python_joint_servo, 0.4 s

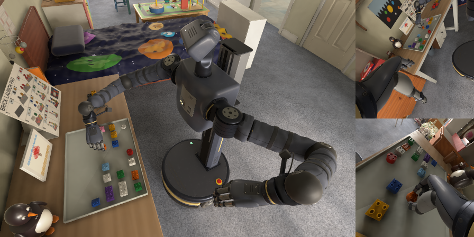R joints 56 37 -54 85 88 -74 -47, 557 -131 27, 0 0 -100, 12 99 0, 18, tips 15 23 124, 15 69 125, 7 44 74, -10 40 66, -21 39 60. L joints 91 126 -60 116 132 -92 -44, 222 470 284, 0 0 -100, -71 70 0, 96, tips 15 12 123, 21 -106 124, 4 -106 125, -13 -107 122, -28 -104 102. Torso joints 543. Base. Camera 499 571 902, -33 -58 -74, -88 48 2
right.servo_j([0.977, 0.639, -0.951, 1.484, 1.538, -1.288, -0.821])
right.gripper.move(0.018)
right.move_thumb(0.015, 0.023, 0.124)
right.move_index(0.015, 0.069, 0.125)
right.move_middle(0.007, 0.044, 0.074)
right.move_ring(-0.010, 0.040, 0.066)
right.move_little(-0.021, 0.039, 0.060)
left.servo_j([1.589, 2.196, -1.047, 2.018, 2.309, -1.612, -0.767])
left.gripper.move(0.096)
left.move_thumb(0.015, 0.012, 0.123)
left.move_index(0.021, -0.106, 0.124)
left.move_middle(0.004, -0.106, 0.125)
left.move_ring(-0.013, -0.107, 0.122)
left.move_little(-0.028, -0.104, 0.102)
torso.move(0.543)
base.move(0.000, 0.000, 0.000)

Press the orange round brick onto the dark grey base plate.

right.gripper.move(0.000)
right.move_thumb(0.017, 0.043, 0.119)
right.move_index(0.018, 0.049, 0.119)
right.move_middle(0.007, 0.044, 0.072)
right.move_ring(-0.010, 0.040, 0.064)
right.move_little(-0.021, 0.039, 0.058)
